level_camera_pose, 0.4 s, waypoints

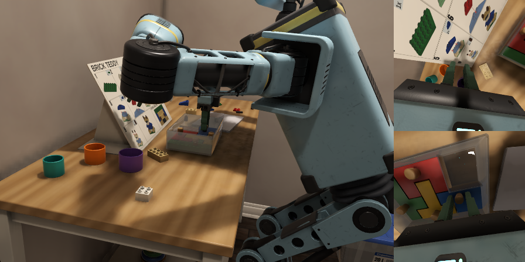R 53 350 1120, 0 100 -1, 22 1 98, 29. L -165 224 924, -38 90 23, 92 38 3, 20. Base. Camera 395, 2 32 95, 100 -7 0
R513588530500600499522501598029 L459556481462590523592538503020 B500500500

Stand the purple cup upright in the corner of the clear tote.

R515570537494600495539507592029 L460571462490599503598509520020
